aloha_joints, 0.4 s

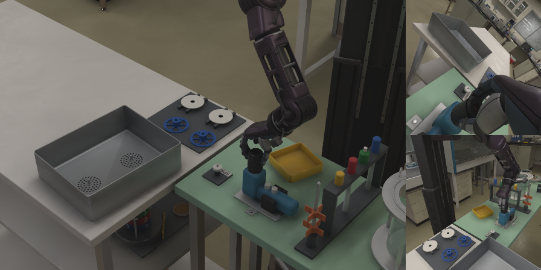R joints 74 22 -131 71 80 -77 168, 455 -229 124, 0 0 -100, -31 -95 0, 28, tips 14 18 104, 19 59 105, 5 58 105, -8 35 47, -18 35 43. Torso joints 885. Base. Camera 1679 63 1164, -75 -26 -61, -32 95 -1
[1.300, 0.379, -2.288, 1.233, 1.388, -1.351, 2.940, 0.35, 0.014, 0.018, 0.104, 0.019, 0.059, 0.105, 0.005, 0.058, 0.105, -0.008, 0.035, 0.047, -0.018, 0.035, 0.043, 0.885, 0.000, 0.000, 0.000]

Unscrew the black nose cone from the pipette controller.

[1.372, 0.407, -2.421, 1.458, 1.121, -1.242, 2.845, 0.15, 0.018, 0.057, 0.087, 0.017, 0.038, 0.097, 0.005, 0.040, 0.097, -0.009, 0.035, 0.047, -0.018, 0.035, 0.043, 0.884, 0.000, 0.000, 0.000]
